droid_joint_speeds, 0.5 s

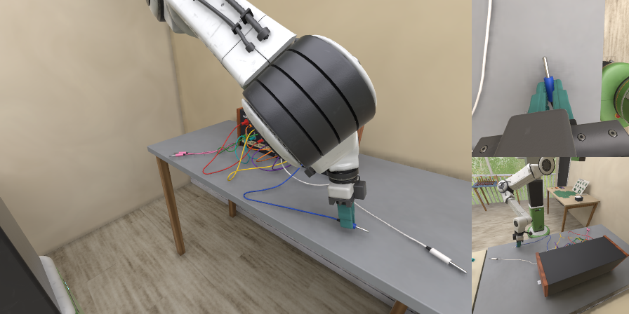R joints 114 68 -136 119 30 -72 117, 527 -336 878, 1 -26 -97, -100 -5 0, 12. Torso joints 600. Base. Camera 18 -404 1289, 67 59 -45, 65 -76 -3

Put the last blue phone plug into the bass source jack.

[-0.05, 0.33, 0.24, 0.50, 0.27, -0.19, -0.09, 1.00, -0.001, 0.000, 0.000, 0.000]
